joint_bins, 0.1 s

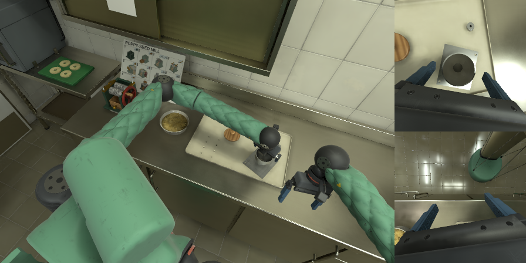R joints 103 79 -90 133 -65 107 -144, 469 -390 269, -29 0 -96, -36 92 11, 110. L joints 89 9 -95 99 -115 80 79, 732 -229 111, 38 -10 -92, -25 -97 0, 110. Torso joints 667. Base. Camera 35 -197 999, 55 28 -79, 51 -86 5

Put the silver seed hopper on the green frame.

128 128 128 128 128 128 128 255 127 128 127 128 125 125 127 255 128 128 128 128
